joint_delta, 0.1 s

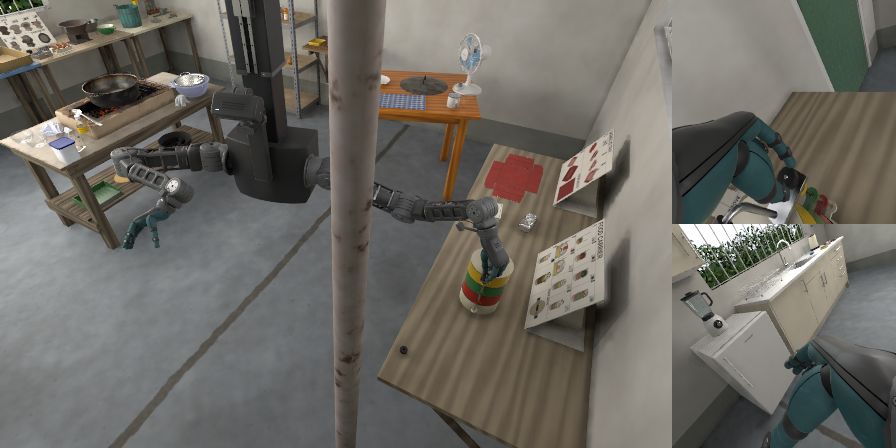R joints 98 69 -90 140 -141 103 -11, 504 -286 297, 81 17 -55, 13 -98 -12, 96, tips 15 -12 123, 21 106 124, 4 106 125, -13 107 122. L joints -12 63 65 75 47 -88 -7, 296 851 237, 0 1 -100, -75 -66 0, 6, tips 4 -31 125, 25 -60 126, 7 -44 70, -10 -41 63. Torso joints 254. Base. Camera 1248 593 1219, -72 -19 -66, -25 97 -1

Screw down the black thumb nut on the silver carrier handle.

R500500500500500500500500 L500500499499500501499494t497496500i503502500m500500499r500500500 B500500500
